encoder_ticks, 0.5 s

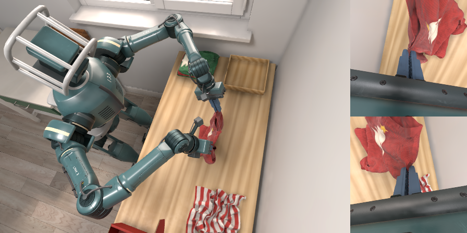R joints 108 33 -100 91 -88 62 -30, 578 -86 261, 43 28 -86, 90 -7 42, 4. L joints 100 35 -88 92 -94 69 -31, 576 91 262, 43 -28 -86, -90 -6 -43, 3. Torso joints 358. Base. Camera 627 -311 1045, -25 37 -89, 94 29 -14
3277,2427,915,3083,1046,2758,1706,4,3183,2444,1049,3092,973,2838,1691,3,358,0,0,2048

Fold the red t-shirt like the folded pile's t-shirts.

3360,2433,964,3070,1037,2798,1703,1,3279,2429,1080,3072,970,2864,1698,0,358,0,0,2048
